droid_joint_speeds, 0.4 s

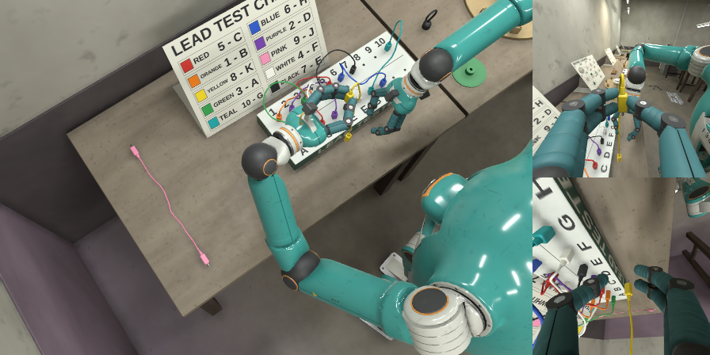R joints 78 78 -71 134 75 -55 -71, 397 -139 119, 22 38 -90, -86 51 0, 35, tips 0 -27 145, 12 26 147, -12 26 147. L joints 60 19 1 102 101 -86 56, 441 -14 373, -17 -98 -14, -99 17 0, 9, tips 0 15 145, 12 -11 147, -12 -11 146. Torso joints 456. Base. Camera 243 474 1351, 21 -24 -95, -77 -64 0

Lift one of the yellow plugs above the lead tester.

[0.00, 0.00, 0.00, 0.00, 0.00, 0.00, 0.00, 0.72, 0.000, 0.000, 0.000, 0.000, 0.000, 0.000, 0.000, 0.000, 0.000, 0.00, 0.00, 0.00, 0.00, 0.00, 0.00, 0.00, 1.00, 0.000, 0.000, 0.000, 0.000, 0.000, 0.000, 0.000, 0.000, 0.000, 0.000, 0.000, 0.000, 0.000]
